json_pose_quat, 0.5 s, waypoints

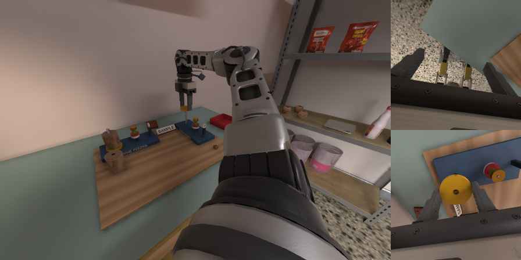R 386 -620 129, 0 0 -100, -88 48 0, 56. L 429 91 287, 0 0 -100, 0 -100 0, 110. Base. Head -65 30. Camera 79 -82 346, 37 -78 -50, -90 -43 0
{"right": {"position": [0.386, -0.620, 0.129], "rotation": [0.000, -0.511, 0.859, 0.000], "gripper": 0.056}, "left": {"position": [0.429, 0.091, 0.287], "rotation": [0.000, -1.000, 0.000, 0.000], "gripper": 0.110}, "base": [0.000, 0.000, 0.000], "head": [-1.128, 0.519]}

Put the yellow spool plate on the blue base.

{"right": {"position": [0.386, -0.620, 0.095], "gripper": 0.045}}
